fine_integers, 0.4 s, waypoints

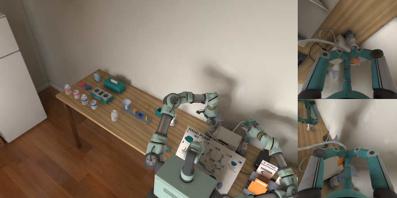R 649 -100 339, 59 75 -29, 77 -63 -6, 0, tips 0 -11 133, 6 4 133, -4 4 134. L 593 126 269, 18 0 -98, 24 97 4, 0, tips 0 12 132, 2 -1 132, -7 -5 131. Base. Camera -574 -204 1468, 60 45 -67, 61 -79 1
64855,-10010,33885,-19731,-8790,-14186,0,0,-1086,13273,629,361,13331,-427,394,13371,59314,12642,26851,3693,29414,273,0,0,1243,13218,221,-141,13189,-686,-530,13145,0,0,0

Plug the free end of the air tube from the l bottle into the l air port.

65658,-9159,30785,-20020,-8491,-14289,344,0,234,12349,-1077,-648,11811,1278,-719,11747,57715,11629,19714,3800,30379,103,1336,0,-553,11821,-2075,1131,10770,1409,757,11000,4,-14,-2
